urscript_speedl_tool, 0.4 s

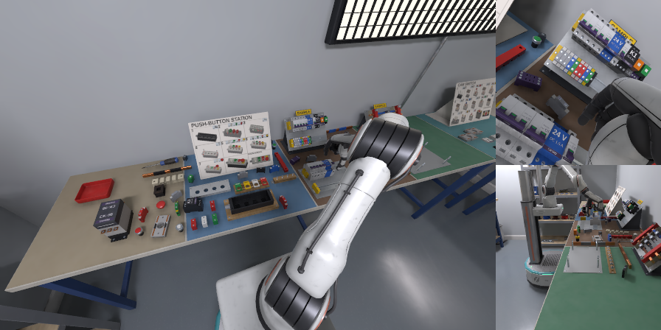R 447 644 686, 0 100 0, -26 0 97, 62, tips 21 9 176, 21 122 178, 9 62 102, -14 58 89, -31 56 80. Base. Head -19 45. Camera 1588, 0 71 71, 100 0 0

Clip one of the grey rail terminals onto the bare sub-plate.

speedl(in_tool([0.000, 0.000, -0.035, 0.00, -0.01, 0.00]), a=5)
rq_move(145)
set_thumb([0.000, 0.003, 0.000])
set_index([0.000, 0.000, 0.000])
set_middle([0.000, -0.001, 0.003])
set_ring([0.000, 0.000, 0.005])
set_little([0.001, 0.001, 0.006])
set_base([0.000, 0.000, 0.000])
set_head([0.00, 0.00])
